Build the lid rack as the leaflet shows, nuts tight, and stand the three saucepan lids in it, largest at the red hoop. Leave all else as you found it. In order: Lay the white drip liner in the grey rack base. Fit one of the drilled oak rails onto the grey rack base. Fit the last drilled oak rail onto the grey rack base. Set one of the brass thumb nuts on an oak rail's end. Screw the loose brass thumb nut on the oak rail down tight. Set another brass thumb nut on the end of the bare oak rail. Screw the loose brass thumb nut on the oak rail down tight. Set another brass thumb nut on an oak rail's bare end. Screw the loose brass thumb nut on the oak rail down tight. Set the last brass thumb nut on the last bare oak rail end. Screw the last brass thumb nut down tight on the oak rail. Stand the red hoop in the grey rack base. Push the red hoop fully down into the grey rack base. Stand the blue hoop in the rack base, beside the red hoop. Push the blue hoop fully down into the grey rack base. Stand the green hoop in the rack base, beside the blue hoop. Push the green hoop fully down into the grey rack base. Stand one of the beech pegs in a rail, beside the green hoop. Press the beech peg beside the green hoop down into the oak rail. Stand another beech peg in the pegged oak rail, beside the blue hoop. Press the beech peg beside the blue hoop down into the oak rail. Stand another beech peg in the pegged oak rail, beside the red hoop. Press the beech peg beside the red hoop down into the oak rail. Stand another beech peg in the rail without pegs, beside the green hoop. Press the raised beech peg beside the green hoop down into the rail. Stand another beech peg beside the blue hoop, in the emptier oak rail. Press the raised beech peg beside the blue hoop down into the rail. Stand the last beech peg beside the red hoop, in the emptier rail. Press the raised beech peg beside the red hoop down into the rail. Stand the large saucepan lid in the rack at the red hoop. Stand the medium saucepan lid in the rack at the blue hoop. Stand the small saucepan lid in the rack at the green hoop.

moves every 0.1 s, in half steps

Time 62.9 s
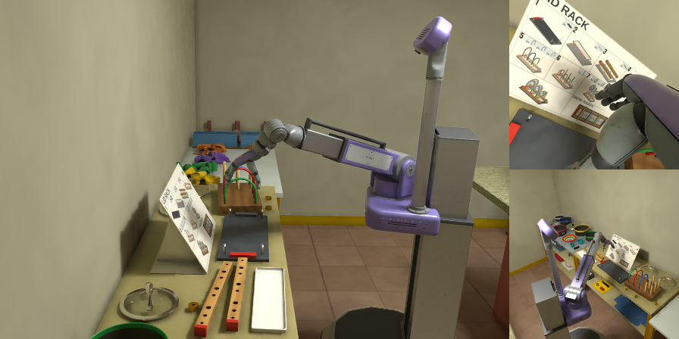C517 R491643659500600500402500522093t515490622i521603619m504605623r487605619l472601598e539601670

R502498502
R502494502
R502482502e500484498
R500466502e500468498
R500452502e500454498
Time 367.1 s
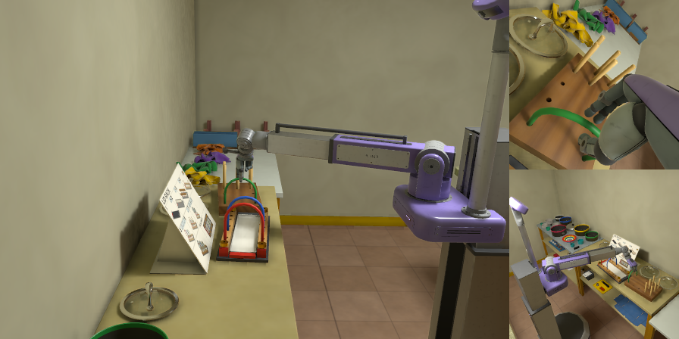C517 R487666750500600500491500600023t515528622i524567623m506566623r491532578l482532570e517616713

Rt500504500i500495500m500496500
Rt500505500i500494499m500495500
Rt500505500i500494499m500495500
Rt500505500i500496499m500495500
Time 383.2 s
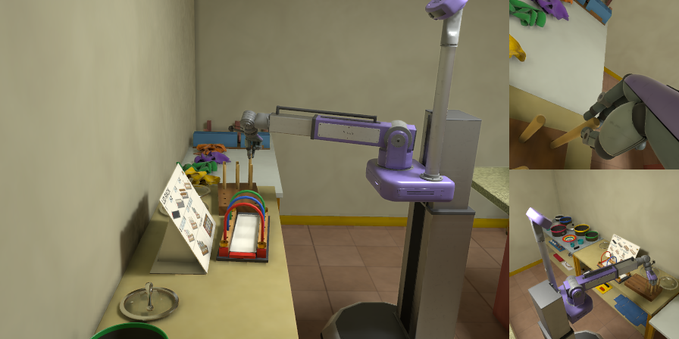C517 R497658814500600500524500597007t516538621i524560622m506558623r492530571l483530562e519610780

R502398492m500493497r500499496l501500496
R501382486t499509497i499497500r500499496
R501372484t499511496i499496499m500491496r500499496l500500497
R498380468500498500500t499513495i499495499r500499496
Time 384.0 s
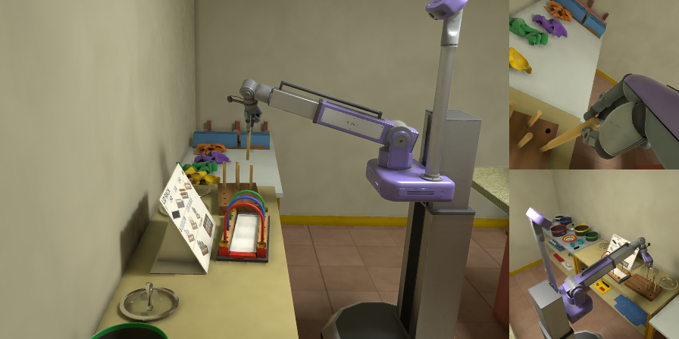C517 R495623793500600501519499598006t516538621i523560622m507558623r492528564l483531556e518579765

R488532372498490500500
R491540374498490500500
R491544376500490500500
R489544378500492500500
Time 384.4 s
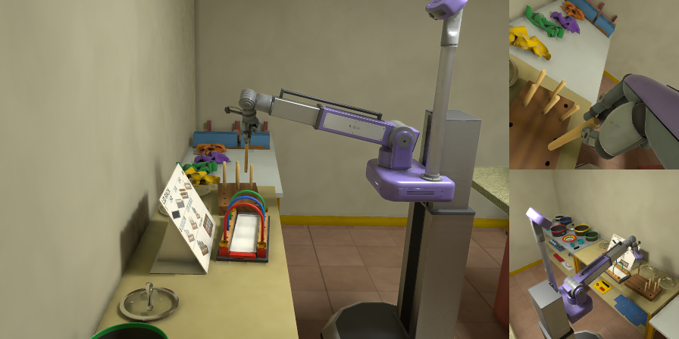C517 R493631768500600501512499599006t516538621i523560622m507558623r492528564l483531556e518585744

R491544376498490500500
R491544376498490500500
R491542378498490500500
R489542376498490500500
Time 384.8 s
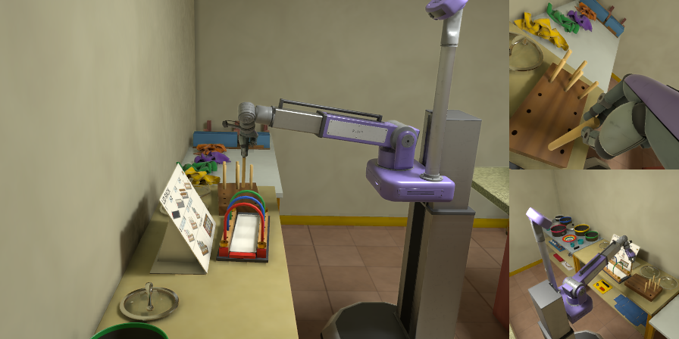C517 R491640743500600501506499600006t516538621i523560622m507558623r492528564l483531556e517593723

R489540378498490500500
R491542382498492500500
R491542386498492500500
R493544410498492500500m499489495r499501498
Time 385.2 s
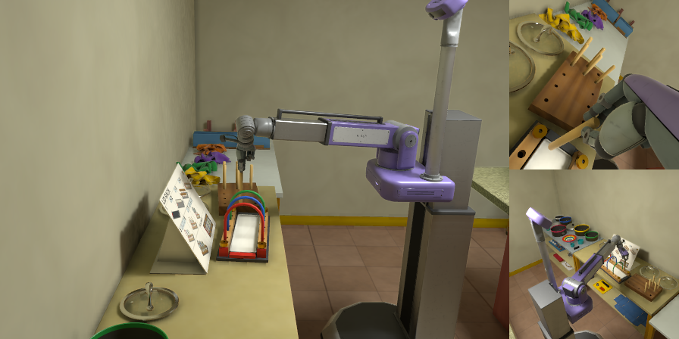C517 R488649720500600501500499600006t516538621i523560622m507558623r492528564l483531556e516600702

R497544448
R501536480
R502518498t498512495i499496499
Rt497508497i500498500m499491496
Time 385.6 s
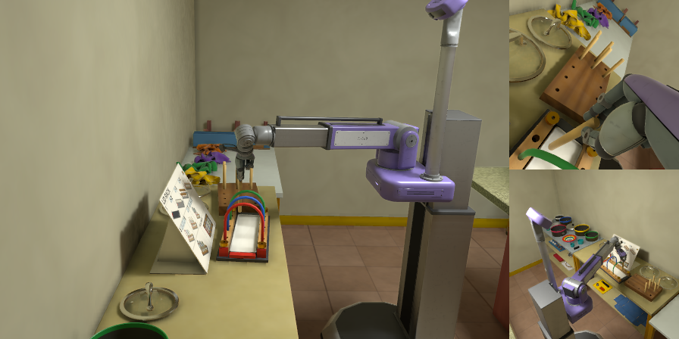C517 R488655715500600500498500600006t516538621i523560622m506558623r492529564l483531556e516606696

hold
R502498502
Rt501508497
hold
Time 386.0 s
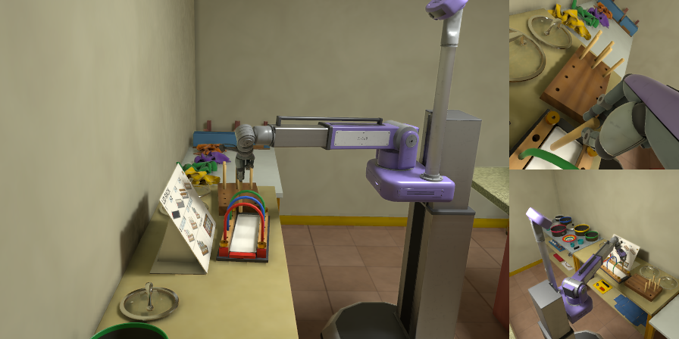C517 R488655715500600500498500600006t516537621i524559622m506558623r492529563l483531556e516606696

Ri499499500
Rm500492496
Rt499509497
Rt498509497m500493497
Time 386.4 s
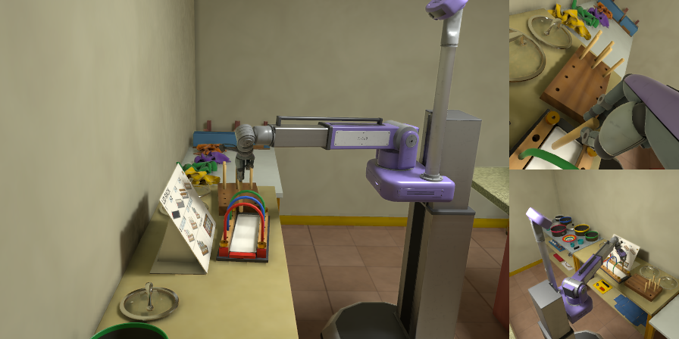C517 R488655715500600500498500600007t517537621i523560622m506557622r492529563l483531556e516606696

hold
hold
hold
hold
R482502501500500502500
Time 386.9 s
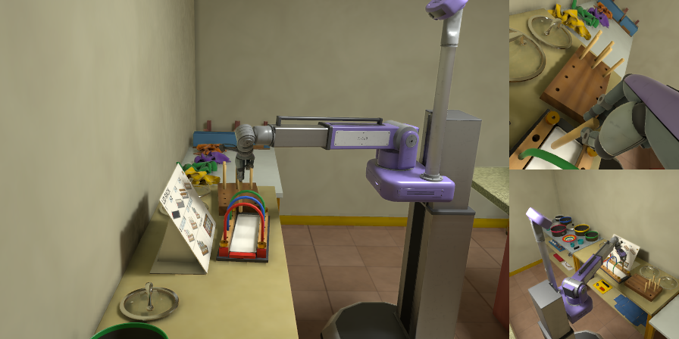C517 R488655715500600500498500600007t516537622i523560622m506558623r492529563l483531556e516606696

R464508498
R456510499502500504500
R462510498
R476504499
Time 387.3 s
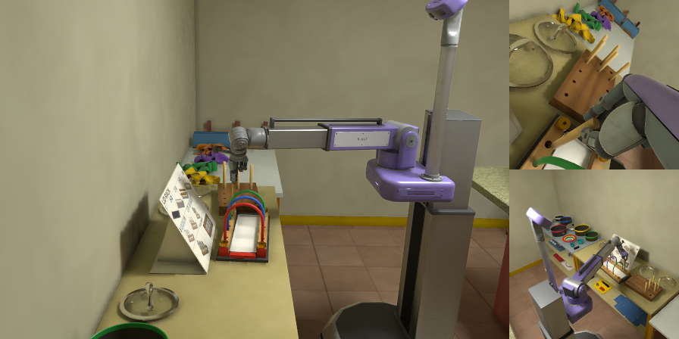C517 R480657714498600501498499600007t516537622i523560622m506558623r492529563l483531556e509608695

R490500501500500502500
hold
hold
hold
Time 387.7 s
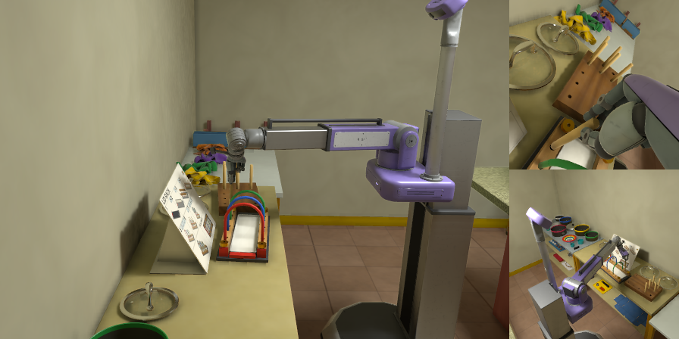C517 R479658714498600502499498600007t516537622i523560622m506558623r492529563l483531556e508609694

hold
R502502502
R502506502
R502506502
R502504502
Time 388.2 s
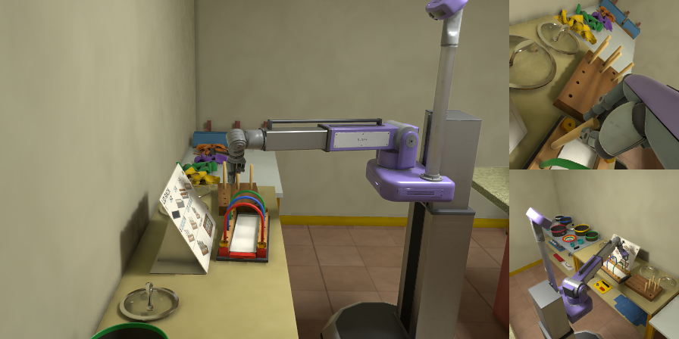C517 R479659714497600502498498600007t516537622i523560622m506558623r492529563l483531556e508610694

R502502504
R502502504
R504504504
R504504504
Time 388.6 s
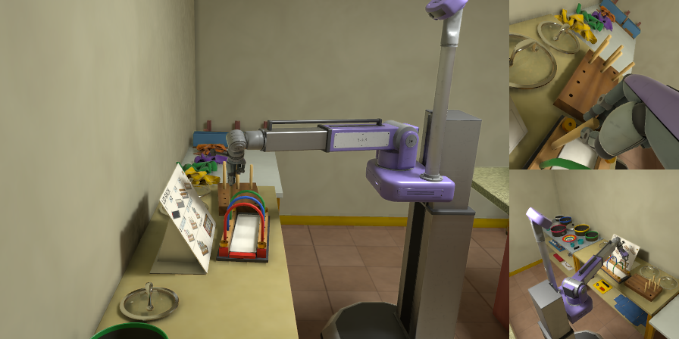C517 R479660714497600501498498600007t516537622i523560622m506558623r492529563l483531556e508611694

R502506504
R502506504
R502506502
hold
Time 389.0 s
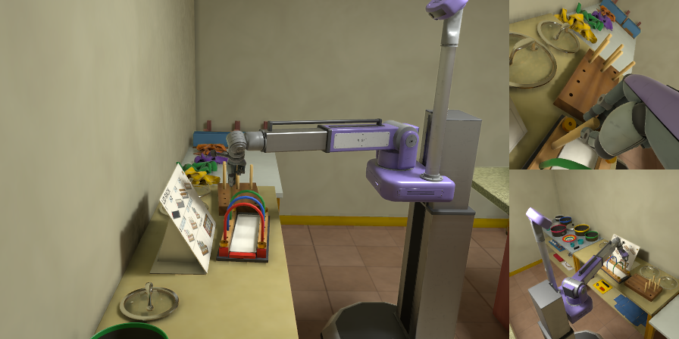C517 R479661714497600502499498600007t516537622i523560622m506558622r492529563l483531556e508612695

hold
Rt500504499i500499500m500496499r500500499
R500496500t500501500i501500500m500501500r500500501
R500472500498500498500t500499500i500501500r499500500
R502446500496500494500m500501500r500500499
R506444494t500499499i499501500r500500499
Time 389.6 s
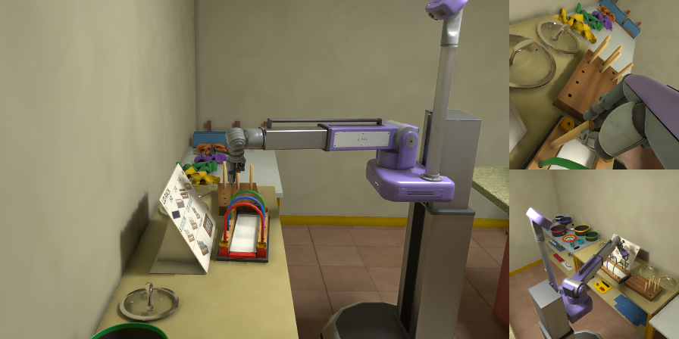C517 R479656714499600500498500600010t516535622i523561623m506559623r492529564l483531556e507607695

R509462485t500498500i500502501m500502500r500500501l500500501
R513486479t499494500i500506500m500506500r500500505l500499505
R511500481t499494500m500507500r500501509l500500509
R507510490t499495500l500501510
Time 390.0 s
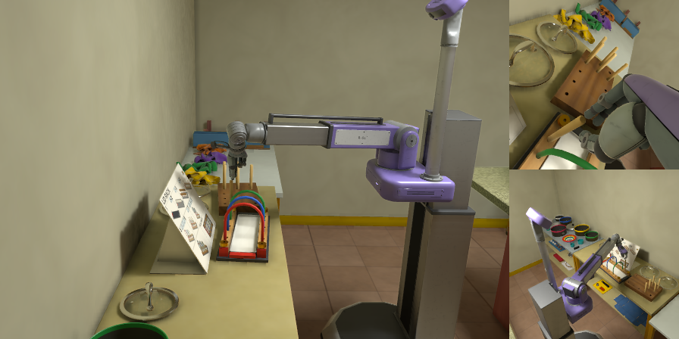C517 R481652710500600500498500600019t516531622i523565623m506564623r492529569l482531561e508604692

R504514498l500501506
R502518502r499501503l500501504
R502522502r499501503
R502524502l500501502
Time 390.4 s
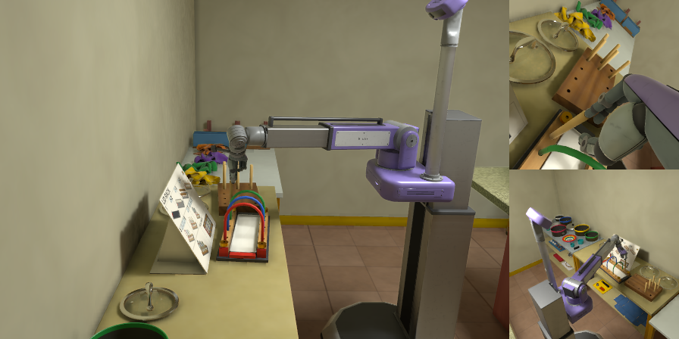C517 R481655710500600500499500600023t515529622i523567623m506566623r491530575l482532567e508606691

R502530502i501500499r500501502l500501502
R500536500l500501502
R500538500
R500538500
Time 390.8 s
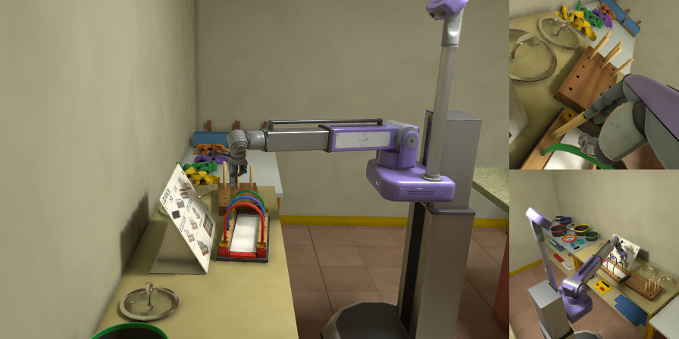C517 R481660710499600501499499600022t515529622i524564622m506566623r491531578l482533569e509611691

R502534502l500500501
R500526502i500504501
R500524500
Ri501506502
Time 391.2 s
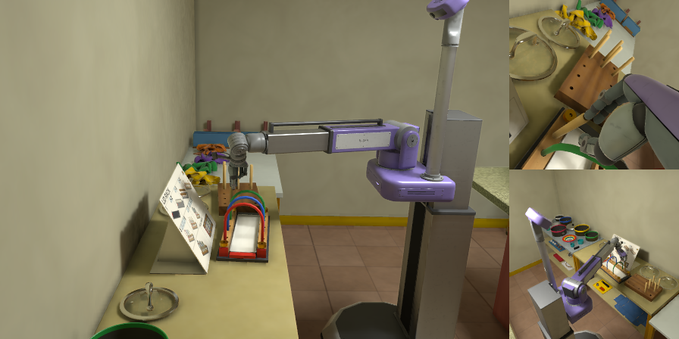C517 R481661710499600501499499600021t515529622i523562621m506566623r491531578l482533570e509613691

Ri501507502
Ri501508502l501500501
R498514500i501509501
R498494500
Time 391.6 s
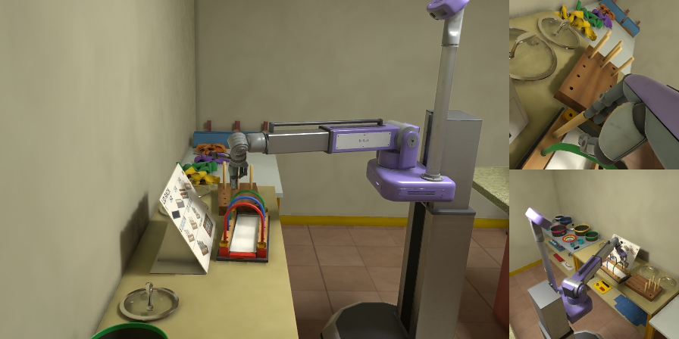C517 R481661710499600502499498600023t515528622i524567623m506566623r491531578l482532570e509612691

R499472510496498498500
R500452532498494498500i500501500
R504452566498486500500i500497500
R504474602498478500500i499496500
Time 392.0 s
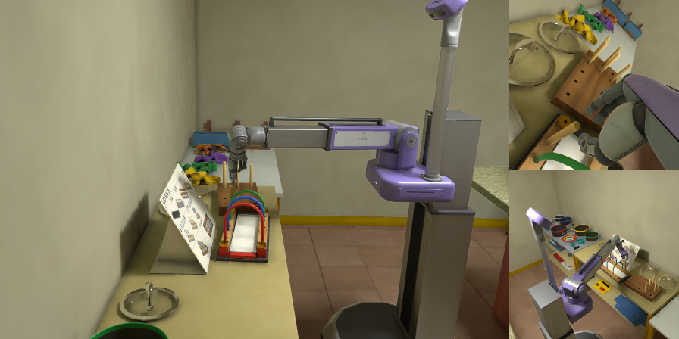C517 R481655715500600500494500600025t515528622i524570623m506566623r491531578l482532570e510606696

R504496628500472500500
R504504636500472500500i500498500
R504504636500472500500
R504502636500470502500
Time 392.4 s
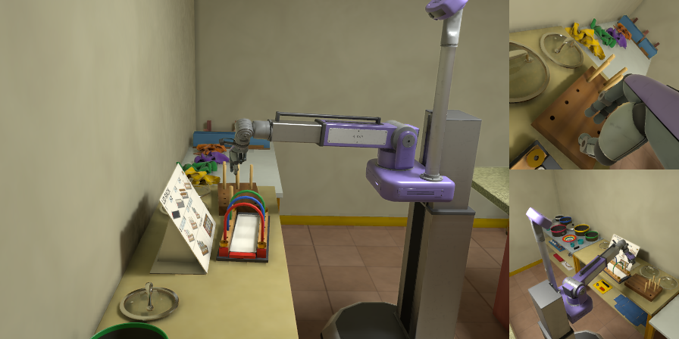C517 R481655740501600499476501597023t515528622i524567623m506566623r491531578l482532570e516606720

R502502638502470502500
R504504636502470502500
R502504636502472500500
R502504636500470502500
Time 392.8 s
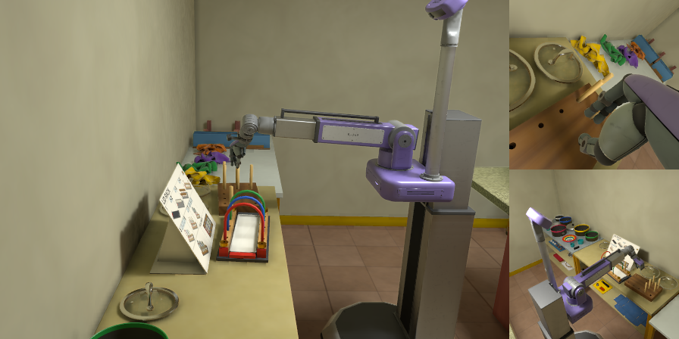C517 R482656767501600500456501590023t515528622i524567623m506566623r491531578l482532570e522607744

R502504638500470502500
R504504636500472502500
R504504634502472500500
R504504630502472502500
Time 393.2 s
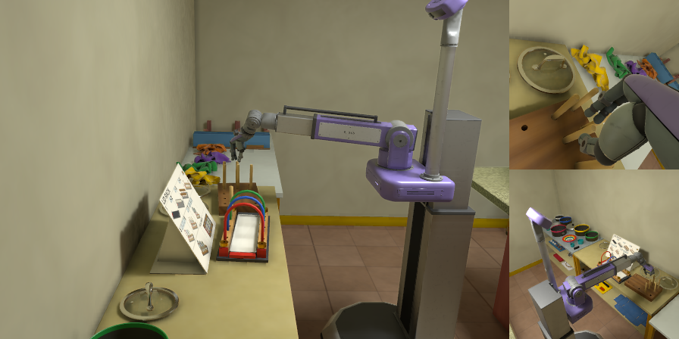C517 R482656790500600499441501581023t515528622i524567623m506566623r491531578l482532570e526608770

R503504616502474502500
R501502592500480502500
R501502556500488500500
R502500526
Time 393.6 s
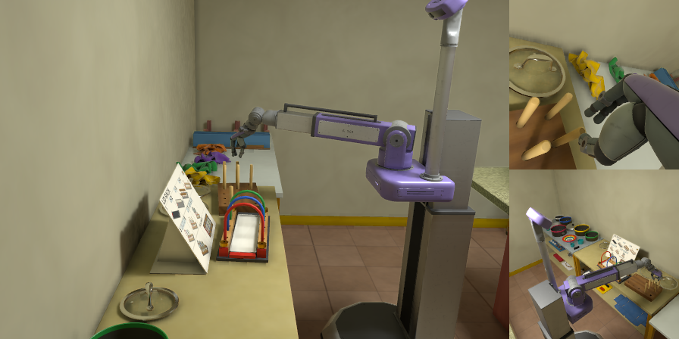C517 R482657812500600499428501570023t515528622i524567623m506566623r491531578l482532570e528608788

hold
hold
hold
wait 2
R502500498
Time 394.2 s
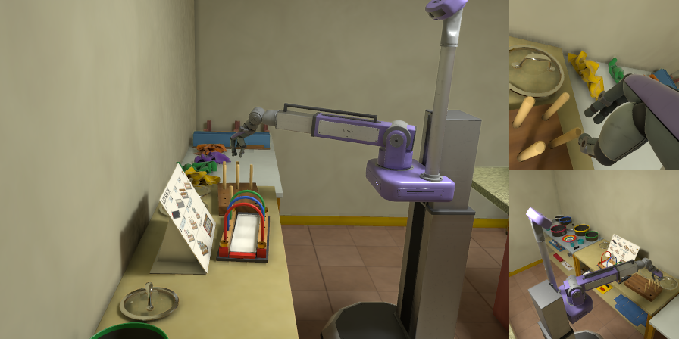C517 R482658813500600500428500569023t515528622i524567623m506566623r491531578l482532570e528609789

hold
hold
hold
R502522498
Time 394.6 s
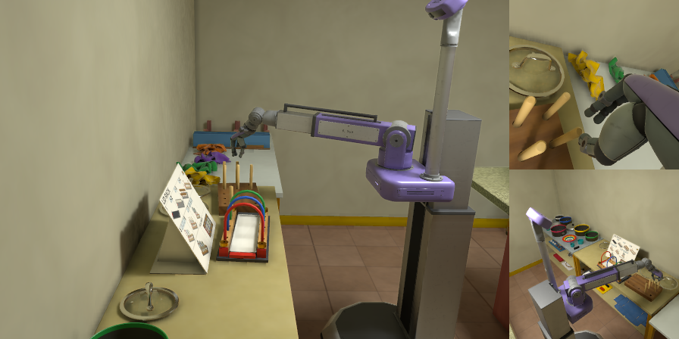C517 R482658813500600500428500570023t515528622i524567623m506566623r491531578l482532570e528609789

R502548494502500502500
R502556496
R502546498
R502526500
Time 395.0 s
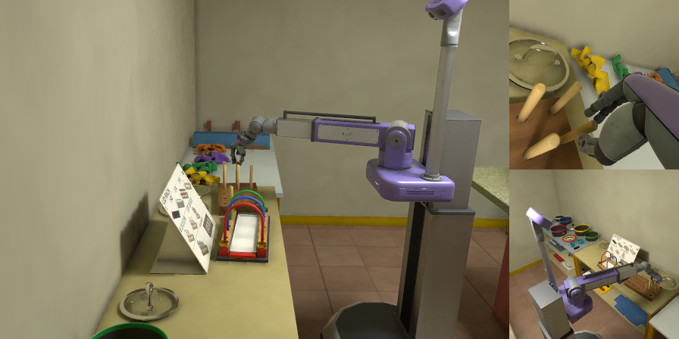C517 R482667812500600501428499569023t515528622i524567623m506566623r491531578l482532570e529617788

hold
hold
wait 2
Rt500501500i500496499m500499500
Rt500504500i500493499m500495500
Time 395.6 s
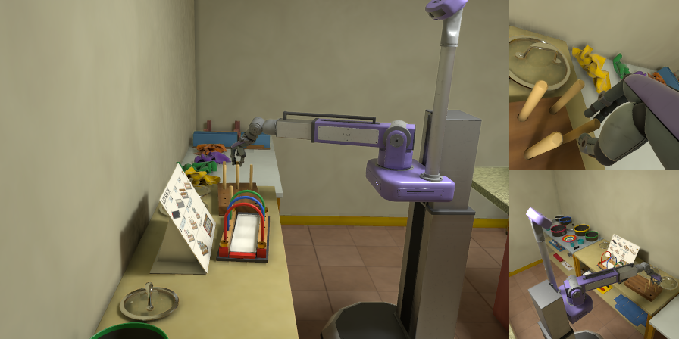C517 R482669812500600501428499569021t515529622i524565623m506566623r491531578l482532570e529618787

hold
Rt500504500m500495500
Rt500504500i500498500m500495500
Rt500504500
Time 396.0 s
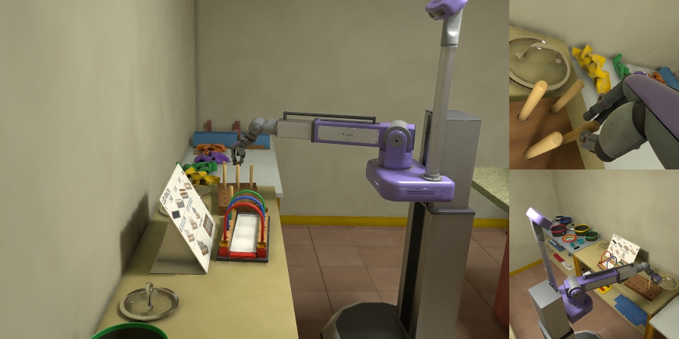C517 R482669812500600501428499569011t515534622i524560622m506560623r491531578l482532570e529618787

Rt500504500i500499500
Rt500503499i499500500m500498499
Rt501510496i499497499m500494497r500499496l501499498
Rt501515493i498494498m499491495l501499496
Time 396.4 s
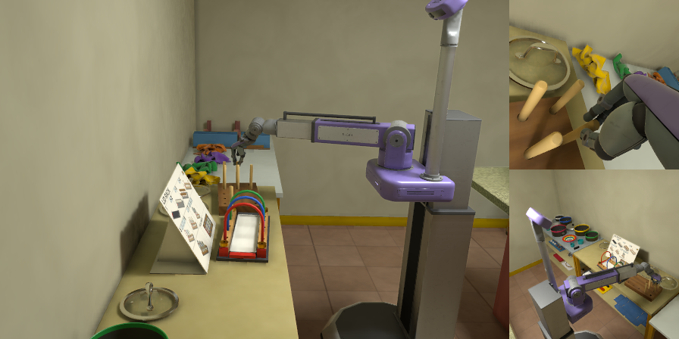C517 R482669812500600501428499569007t516536621i523558622m506559623r492531577l482532569e529618787

R502496500r500499496l502499496
R502476500t500514495i499495499m499490496r500499496l502499496
R502452500t500513495i499495499r500499496l502500496
R502434500t499513495r500499496l501499496
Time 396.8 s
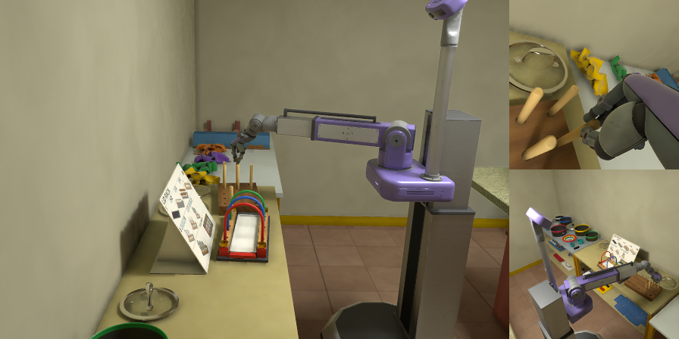C517 R482663812500600501428499570005t517537621i523557622m505558623r492530572l484531563e529615787

R502424498r500499496l501499496
R502404494r500499496l500499496
R503386488498498500500
R503374482500496500500t498511495i500496499m500491496r500499496l500501498
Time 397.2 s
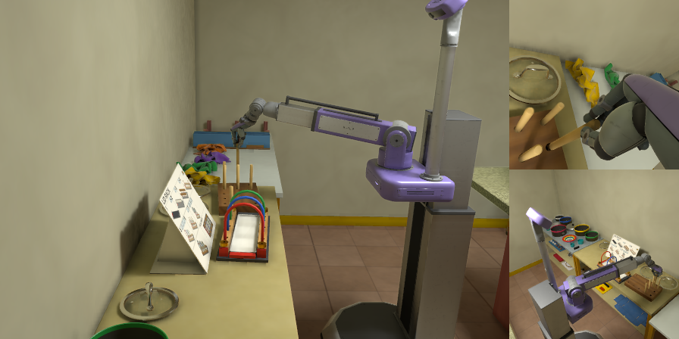C517 R482643810499600500428500569005t517537621i523557622m505558623r492529569l483530559e529599787

R505372476500494500500
R505384456500492500500t498511496r500500496l500501499
R508406429500488500500t498511496i499498499m500492496
R508444397500482500500t498510496
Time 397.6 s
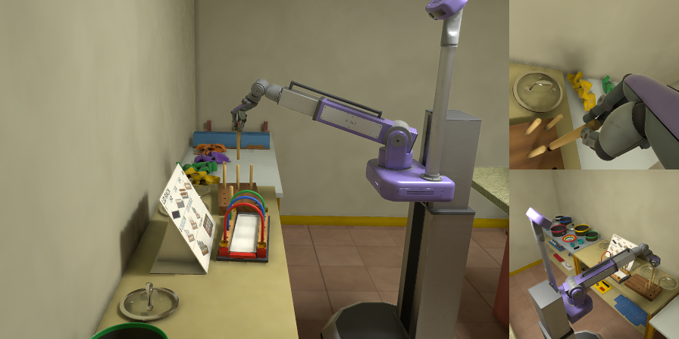C517 R483624802499600501424499565005t516537621i523556622m506558623r492528566l483531557e530580780

R511476377500476500500r500500497
R510494367498474500500
R512498365498476500500
R512498365498476498500t498512495i500497499m500491496r500501498l501500500
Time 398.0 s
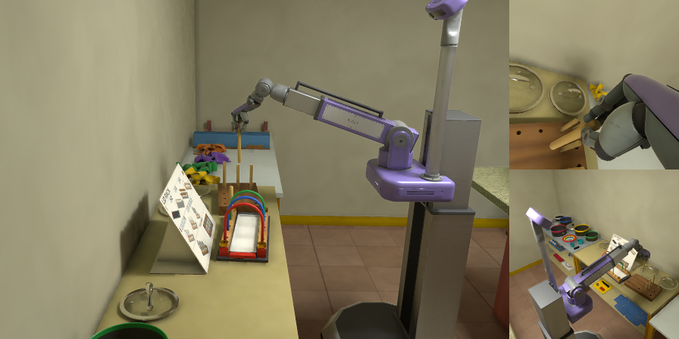C517 R485620773499600501414499550006t516537621i523557622m506558623r492528564l483531557e535578762

R512500367500474498500
R510500367498474500500i500496499
R510500367498474500500t498513495m500490496
R512498365498476500500
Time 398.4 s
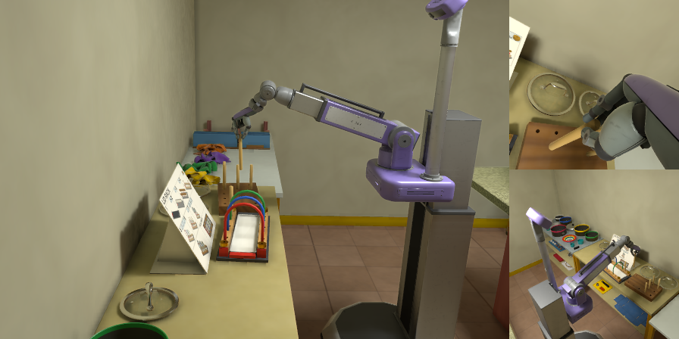C517 R486620750499600501407499537005t516537621i523556622m506559623r492529564l483531556e538578744

R512498365498476500500
R512498367498476500500t498510496i499498499m500492496
R510498369498474500500t497508497i499499500
R510498369498474500500t497507498i499500500m500493497
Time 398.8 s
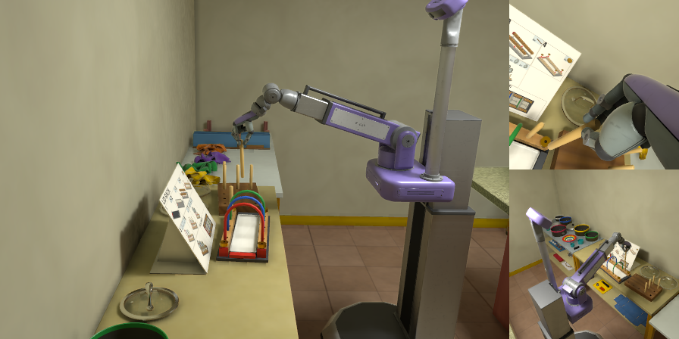C517 R489620720499600501402499518006t515537621i523557622m506559623r492529564l483531556e540578726

R510500369498476500500t498510496i499498499m499490495
R511516373498476500500t499512495i499496499m499489495
R509538385498478500500
R507576417498484500500t500513495
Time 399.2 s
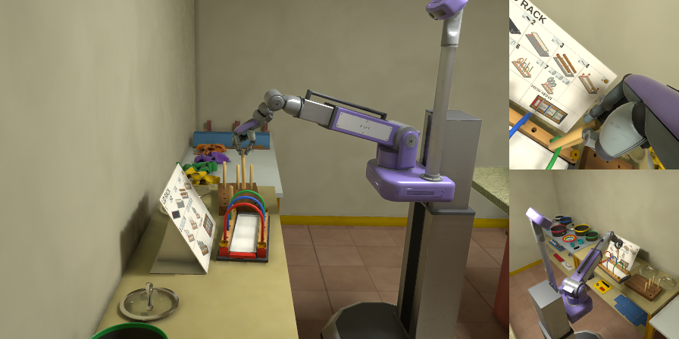C517 R491625695499600501400499503006t514537621i523557622m506559623r492529564l483531556e541581708

R505606450498490500500
R502622474498494500500
R503614482498496500500t500512495i500497499
R503590490
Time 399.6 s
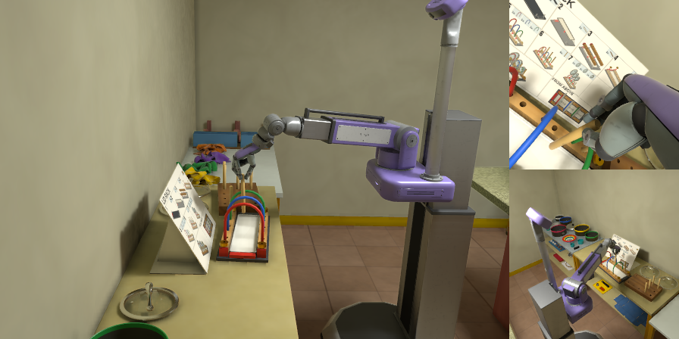C517 R491648689500600500400500499006t514537621i523556622m506559623r492529564l483531556e542599703

R504566496t499511496
R502534502
Rt499509497i499498500m500491496
hold
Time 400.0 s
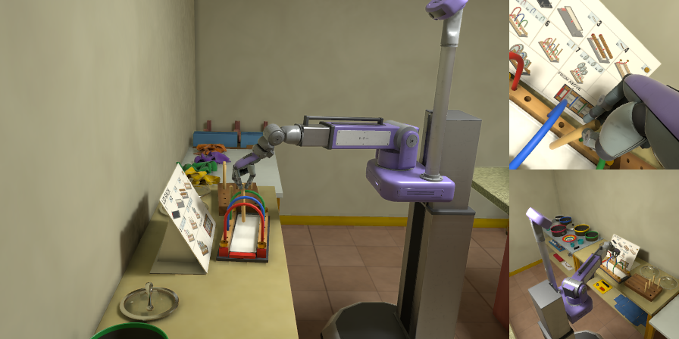C517 R491655689500600500400500499006t514536621i523556622m506559623r492529564l483531556e542607702

Rt499508497i500499500
hold
hold
Rm500492496
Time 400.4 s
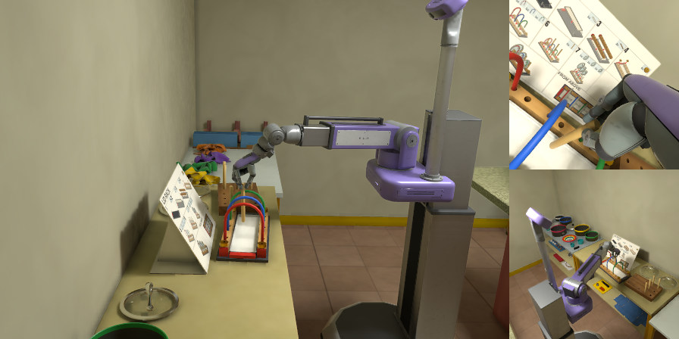C517 R491655689500600500400500499006t514536621i523556622m506559623r492529564l483531556e542607702

R500496504
Rt500508497
Ri499500500
R502498504m499492497
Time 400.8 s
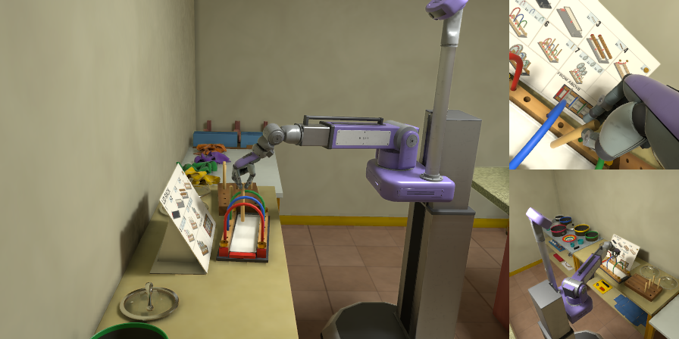C517 R491655689500600500400500499007t515536621i523557622m507559622r492529564l483531556e542606703

hold
Rt500510496i500498499m499491496
Rt502510497
Rt502509497
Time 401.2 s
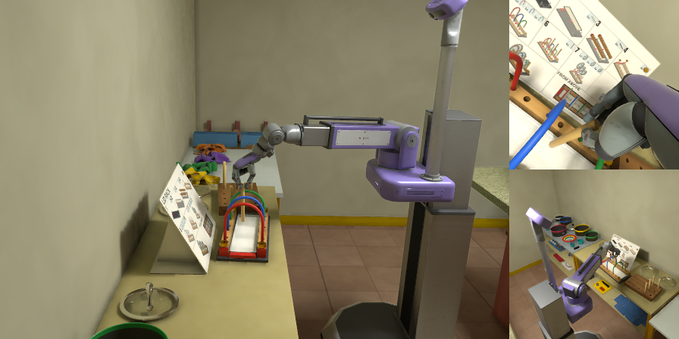C517 R491655689500600500400500499006t516537621i523557621m506558623r492529564l483531556e542606703

hold
Rt500509497
Rt498509497m500493497
Rt497509497
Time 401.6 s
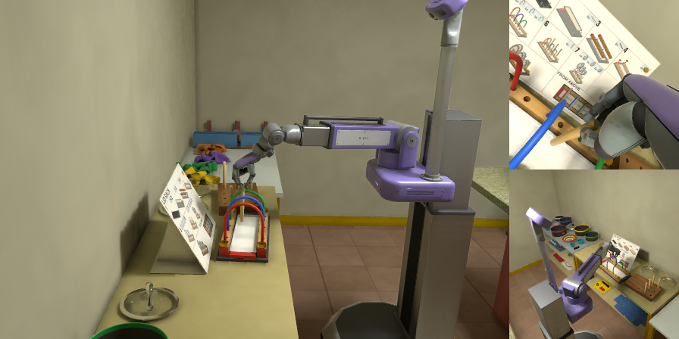C517 R491655689500600500400500499006t517537621i523557621m506558622r492529564l483531556e542606703

hold
hold
hold
hold
R484500499502498500500
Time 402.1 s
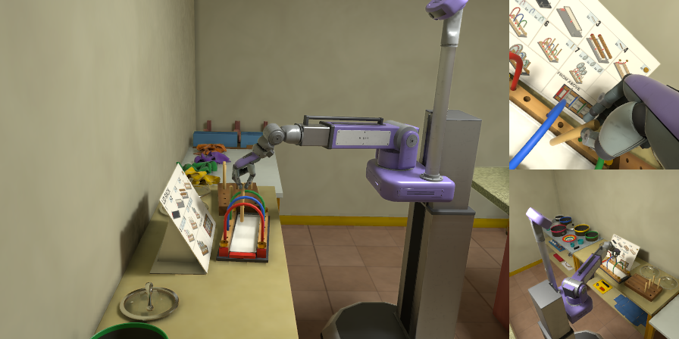C517 R491655689500600500400500499006t516536621i523557621m506558623r492529564l483531556e542606703

R466504498504498498500
R452508495504500498500
R452508495504500498500
R454508495504500498500
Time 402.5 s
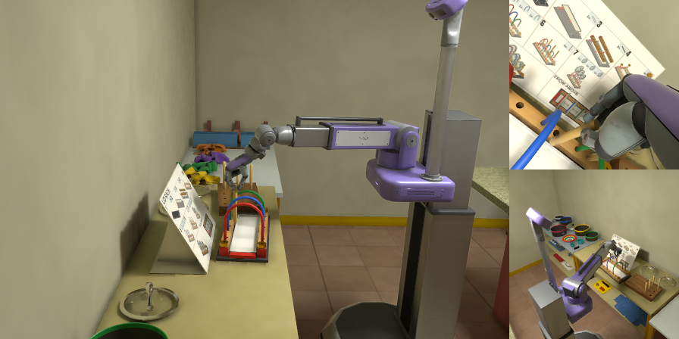C517 R483656688501600502400501498006t516536621i523557621m506558623r492529564l483531556e533607700

R462506496504500500500
R478502499
hold
R500498502500500500500
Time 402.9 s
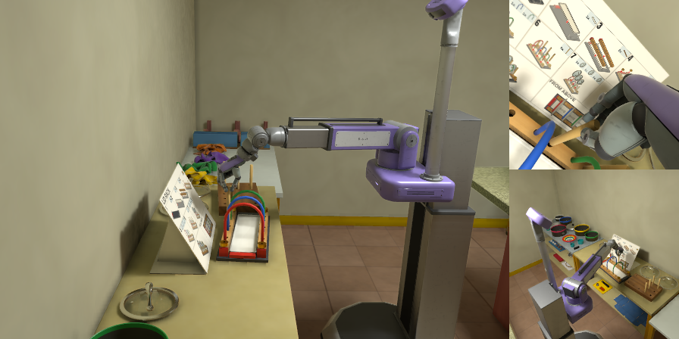C517 R477657687502600504400502498006t516536621i523557621m506558623r492529564l483531556e528608699

R502498502
hold
R504500502
R504504500
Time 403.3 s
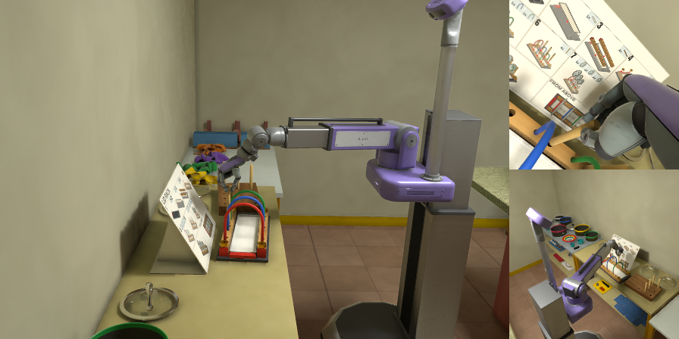C517 R477657687502600504400502498006t516536621i523557621m506558623r492529564l483531556e528608698

R504506500
R502506502
R500504504
R500502504
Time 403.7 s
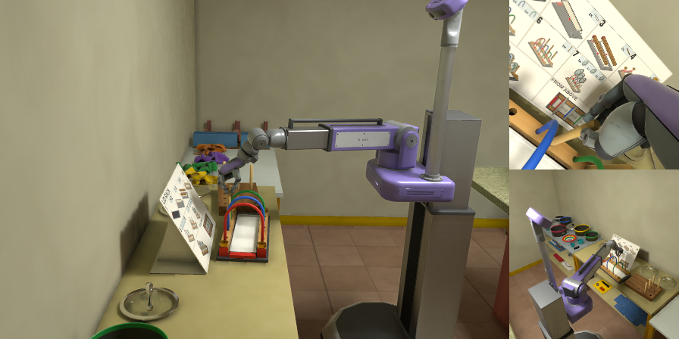C517 R478659687502600504400502498006t516536621i523557621m506558623r492529564l483531556e528609698

R500502504
R500502502
R500504504
R502506502
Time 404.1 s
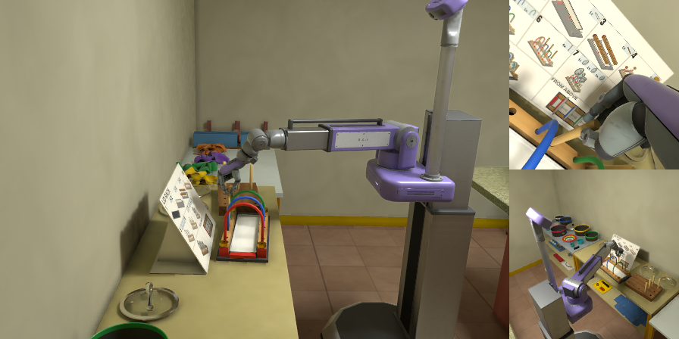C517 R477660687502600504400502498006t516536621i523557621m506558622r492529564l483531556e528610698

R502506502
R502506502
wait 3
R502502502t500504499i500499500m500496499r500500499
R502496502t501500500i499500500m500501500r500499500
